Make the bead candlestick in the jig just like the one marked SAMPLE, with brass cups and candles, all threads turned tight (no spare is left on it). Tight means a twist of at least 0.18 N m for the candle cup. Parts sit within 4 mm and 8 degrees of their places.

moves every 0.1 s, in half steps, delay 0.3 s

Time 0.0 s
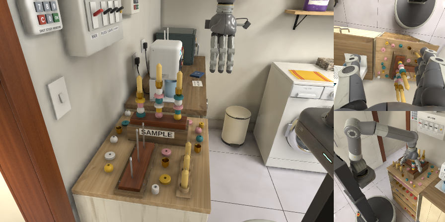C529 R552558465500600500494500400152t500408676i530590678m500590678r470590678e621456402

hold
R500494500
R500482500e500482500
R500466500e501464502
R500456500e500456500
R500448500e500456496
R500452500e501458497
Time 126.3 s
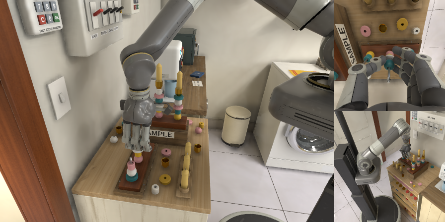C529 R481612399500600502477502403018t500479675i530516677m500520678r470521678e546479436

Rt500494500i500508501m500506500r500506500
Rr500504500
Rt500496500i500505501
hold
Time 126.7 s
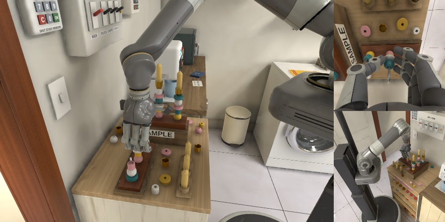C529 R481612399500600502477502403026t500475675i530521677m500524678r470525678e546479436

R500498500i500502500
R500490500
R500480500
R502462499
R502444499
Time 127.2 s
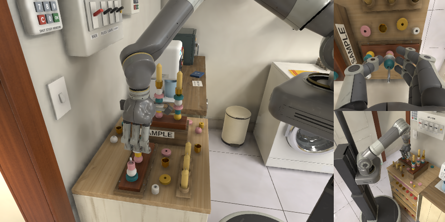C529 R481611399500600502477502403032t500471675i530527678m500527678r470527678e546479436

R500434500
R500436500e523472501
R500450500
R500468500
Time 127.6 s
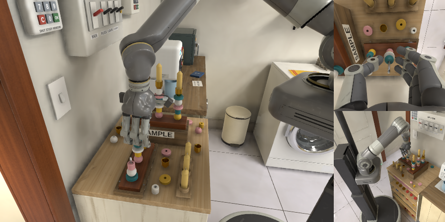C529 R481602399500600502477502403032t500471675i530527678m500527678r470527678e551472436

R500482500
R498492501
hold
hold
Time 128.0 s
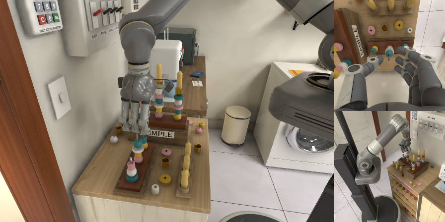C529 R481592399500600502477502403032t500471675i530527678m500527678r470527678e554468436

hold
hold
Rt500490502i500496500m500496500r500496500
Rt500491501i500494498m500494498r500494498
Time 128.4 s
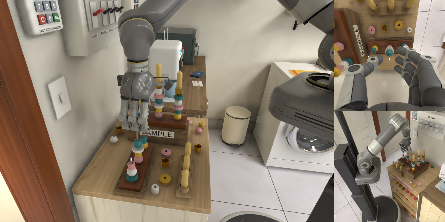C529 R481591399500600502477502403032t500471675i530527678m500527678r470527678e554468436

Rt500491501
Rt500491501i500494498m500494498r500494498
Rt500491501i500494498m500494498r500494498
Rt500491501i500494498r500494498
Rt500491501i500494498m500495499r500494498
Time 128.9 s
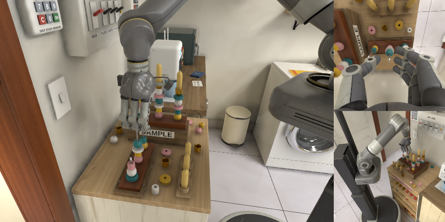C529 R481591399500600502477502403036t500462677i530521676m500521676r470521676e554468436

Rt500491500i500494498m500495499r500494498
Rt500491500i500494498r500494498
Rt500491500i500494498m500495499r500494498
Rt500491500i500494498m500495499r500494498
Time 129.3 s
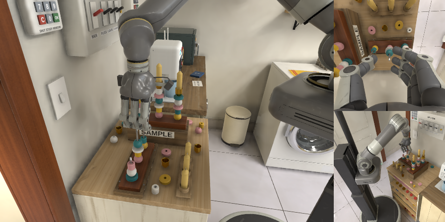C529 R481591399500600502477502403040t500452678i530514674m500515675r470514674e554468436

Rt500491500i500495498r500494498
R502498499t500491499i500495497m500495498r500495497
R503496501t500491499i500495498m500495498r500495497
R506492503t500491499r500495498
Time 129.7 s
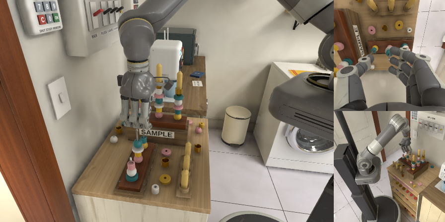C529 R481591399500600502477502403044t500442678i530508672m500510674r470507672e554468436

R521490509500504500500t500491499i500496499m500496499
R540492519500508500500t500492499i500496499m500496499r500496499
R565496533498512501500t500494499i500496498m500496499r500496498
R585502545498514501500i500496498m500496499r500496498
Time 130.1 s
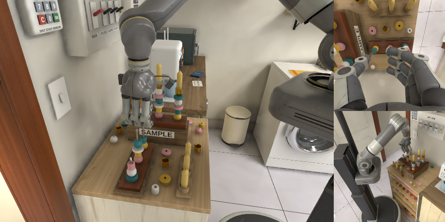C529 R483590400500600502475502403049t500433677i530503670m500505672r470502669e556466436

R595508554498516501500i500496498r500496498
R595514554498516501500e568466525
R592518557498516501500t500499500e564472522
R589522561500518500500e560474515
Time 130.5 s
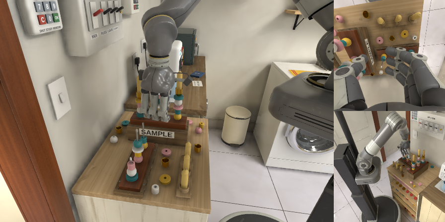C529 R500590409499600502465501406050t500427676i530498668m500500671r470498667e569458440

R588524562500518500500i500499500
R583526566500516500500
R577528572500518500500
R571530578500520500500
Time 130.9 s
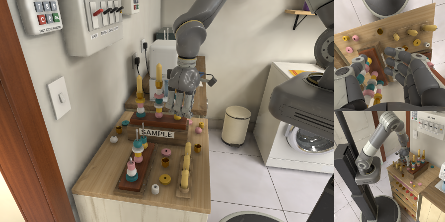C529 R520595423498600501453500412050t500427676i530497667m500500671r470496667e583452444

R561534583502524499500
R546536589504530498500
R524540591503536496500
R503542594502540495500
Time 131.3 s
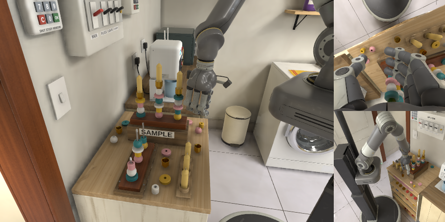C529 R536602440498600502440500420050t500427676i530496667m500500671r470496667e592451448

R478544591502544492500e472552549
R459548584504546491500e455562547
R446556572504546491500
R437560561504544491500
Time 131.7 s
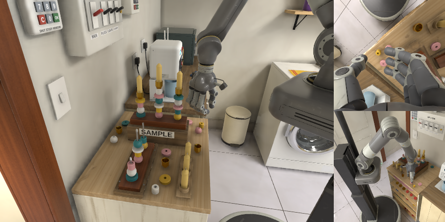C529 R537613463503600502416504446050t500427676i530496667m500500671r470496667e590460458

R440562544504536491500
R449558527505528493500
R468542513504516495500
R484524504502506499500
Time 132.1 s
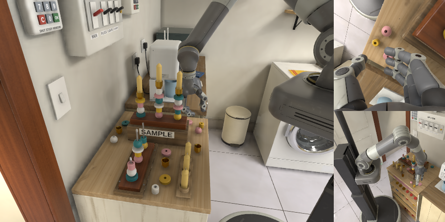C529 R524627475512599502404512475050t500427676i530496667m500500671r470496667e576476466

R494510501501502502500
hold
hold
R499500498
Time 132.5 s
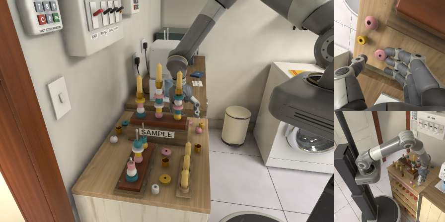C529 R521632477513599502403513480050t500427676i530496667m500500671r470496667e570484467

hold
hold
hold
R500506500
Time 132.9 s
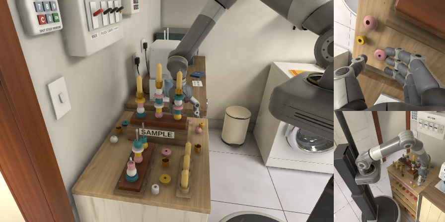C529 R521632477513599502403513480050t500427676i530496667m500500671r470496667e570483467

R500514500
R500522500
R500528500
R499526498
R499518498
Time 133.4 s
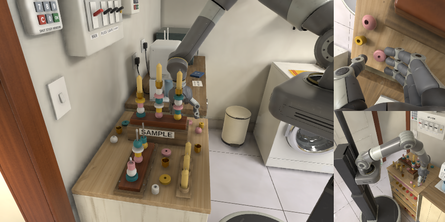C529 R521635477513599502403513480050t500427676i530496667m500500671r470496667e569486467

R500510500
R501504502
R501502502m500501500
Rm500502501
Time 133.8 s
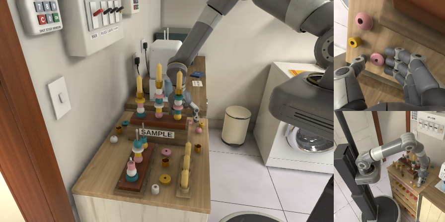C529 R521639476513599502403513480050t500427676i530496667m500499670r470496667e567489468

hold
Rm500503502
Rt500509501m500502502
Rm500499499
Rt500509501m500498498
Rt500508500
Rt500508500m500499499
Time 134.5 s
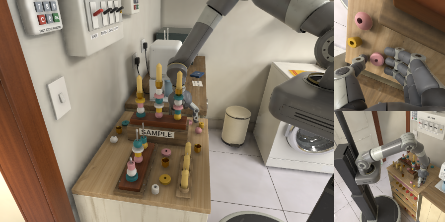C529 R521639477513599502403513480045t500432677i530496667m500499670r470496667e567489468

Rt500510500
Rt500510500
Rt500510500m500500501
Rt500510500
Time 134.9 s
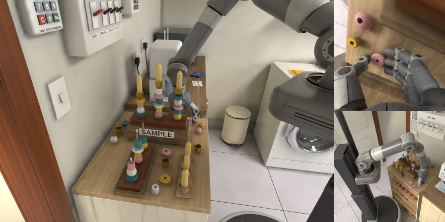C529 R521639477513599502403513480036t500439677i530496667m500498669r470496667e567489468

Rm500497500
Rt500509499
Rm500496498
Rm500495497
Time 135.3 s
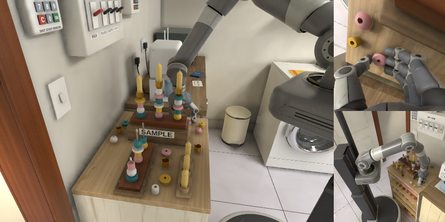C529 R521639477513599502403513480035t500443677i530496667m500500670r470496667e567489468

Rt500509499
Rt500510499
R500500500
R500496500
R500494500
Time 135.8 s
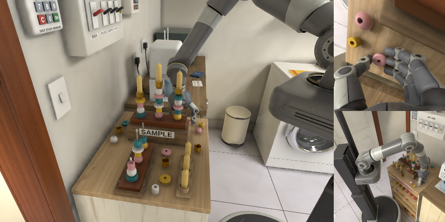C529 R521639477513599502403513480034t500443676i530496667m500501670r470496667e567489468

R502494499
R502492499
R505476497
R512454493501502502500
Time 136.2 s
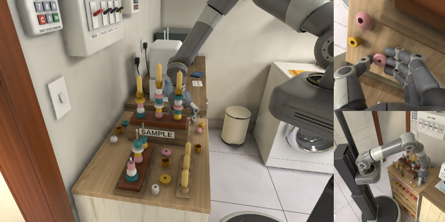C529 R521638477513599502403513480034t500445676i530496667m500502671r470496667e568488467

R528430480499504507500e549434490
R544416467498504508500e566418483
R553414456498506508500e569410468
R551418439498506508500e565412456
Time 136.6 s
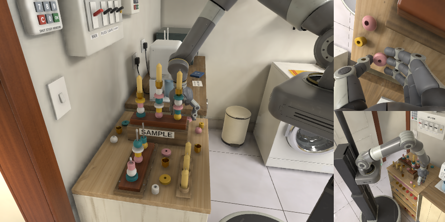C529 R523631475511599503402512481034t500445676i530496667m500502671r470496667e573478466

R545426424499504507500e557418446
R539432416499502507500e547426439
R526438409499500507500
R511444401498500505500
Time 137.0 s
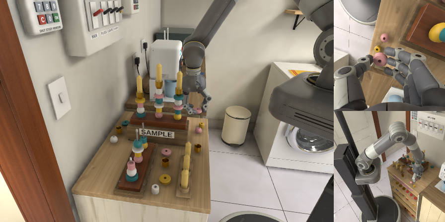C529 R534612464504600502401504485034t500445676i530496667m500502671r470496667e587459455

R489448399499500503500
R469452403498498501500
R446460408
R429466418497498499500
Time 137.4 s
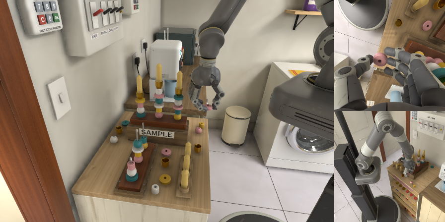C529 R538598443498600503401499485034t500445676i530496667m500502671r470496667e593445439

R414470428
R406476435497496499500
R401482442498496496500e437532509
R396484449e430540508
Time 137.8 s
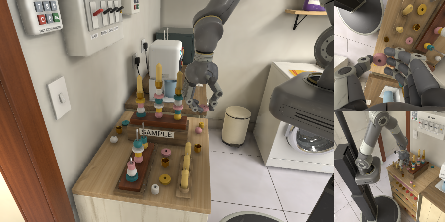C529 R525589424498600502401499484034t500445676i530496667m500502671r470496667e587444432

R394486455499498498500
R395490457499498498500
R393492457499498498500
R392492460498498496500
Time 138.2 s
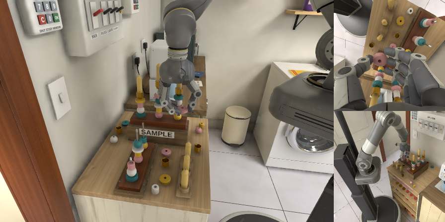C529 R500585410501600501402501482034t500445676i530496667m500502671r470496667e571452433

R402496466501498497500
R420498473502498499500
R449500482
R475502491
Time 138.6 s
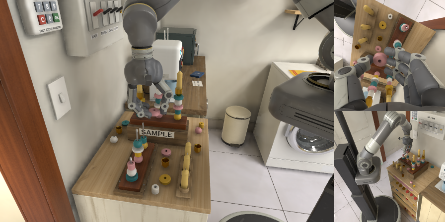C529 R479583402504600501402504481034t500445676i530496667m500503671r470496667e554464429

R490502498
R497500499500500500500
hold
R500500500
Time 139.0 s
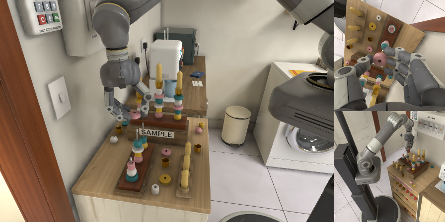C529 R469584398505600501402505480034t500445676i530496667m500503671r470496667e549469426

hold
hold
hold
R501508502498500501500
R503520501
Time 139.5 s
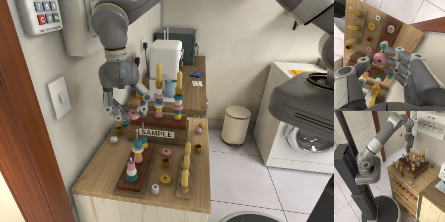C529 R469584398505600501402505480034t500445676i530496667m500503671r470496667e548469426

R505532502496500500500
R508536502496500500500e495518521
R508534502
R505528502498500501500
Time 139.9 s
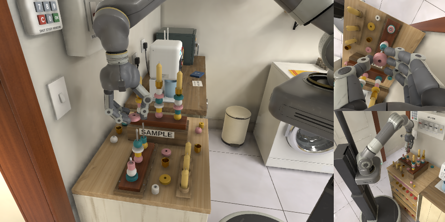C529 R469589399505600499402505480034t500445676i530496667m500503671r470496667e548471427

R503522501
R503520501
R500518500
R500518500
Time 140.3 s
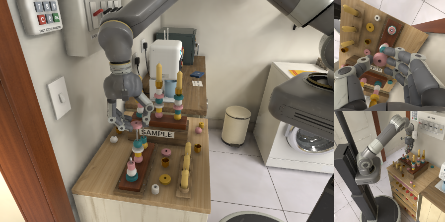C529 R470595399505600498402504480034t500445676i530496667m500503671r470496667e546474430

R500524500
R500532500
R500538500
R500536500
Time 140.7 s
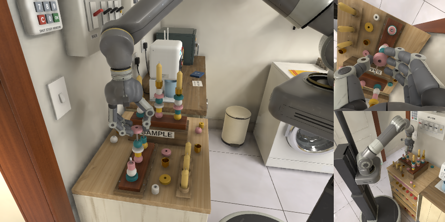C529 R471599399505600498402504480034t500445676i530496667m500503671r470496667e545476430

R500524500
R500510500
hold
hold
